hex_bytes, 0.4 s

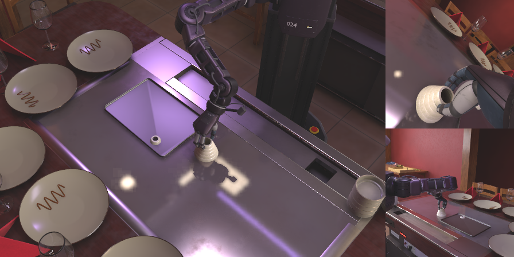R 44 1170 926, 0 100 0, -70 0 -71, 37, tips 13 13 105, 20 62 105, 5 62 105, -8 33 50, -18 33 45. Base. Camera 1233, 0 77 64, 100 0 0

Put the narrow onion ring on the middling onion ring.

8038027E18008008007C280277280B81385C80180085A80C8027F47FF7FB7F6801800800800
